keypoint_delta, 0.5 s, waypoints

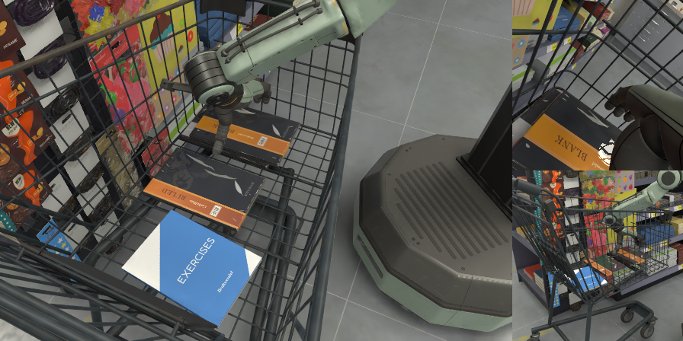R -48 680 686, -1 100 1, 40 -1 92, 115, tips 19 -34 134, 27 145 136, 5 146 136, -16 147 132. Camera 1227, 0 78 63, 100 0 0

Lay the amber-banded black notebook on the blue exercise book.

R516523506497499500494500501t500505503i500493505m500494505r500494505
